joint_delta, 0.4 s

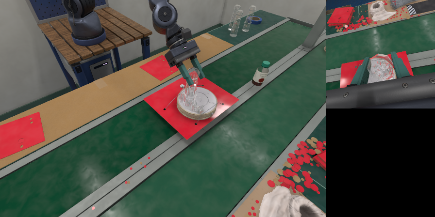R joints -32 34 -34 111 131 14 63, 965 -19 993, 75 1 -66, 1 -100 0, 45. Camera 1282 -425 1388, -52 43 -74, 63 77 0

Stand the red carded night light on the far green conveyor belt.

R412522410593606582435487
